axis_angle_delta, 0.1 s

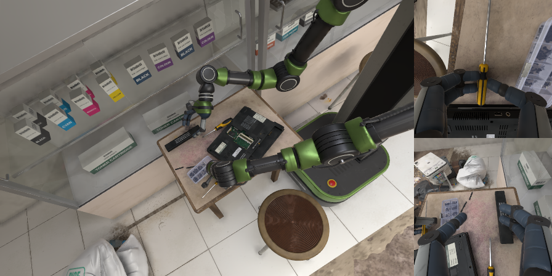R 672 -335 778, 73 3 -68, 4 -100 0, 58, tips 0 -38 146, 12 37 146, -12 37 146. L 681 -114 638, 0 1 -100, 21 -98 0, 9, tips 0 13 129, 12 -13 130, -12 -14 130. Camera 734 207 1608, -10 -48 -87, -84 51 -18

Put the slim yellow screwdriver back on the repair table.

right position: 2.7 -4.3 -2.4; rotation: -0.11 0.66 -0.75 1.9; gripper: 5.8; thumb: 0.0 0.0 0.0; index: 0.0 0.0 0.0; middle: 0.0 0.0 0.0
left position: 0.0 -0.1 -0.9; rotation: -0.28 -0.95 0.11 0.2; gripper: 0.0; thumb: 0.0 -0.5 -0.2; index: 0.0 0.6 -0.3; middle: 0.0 0.6 -0.3
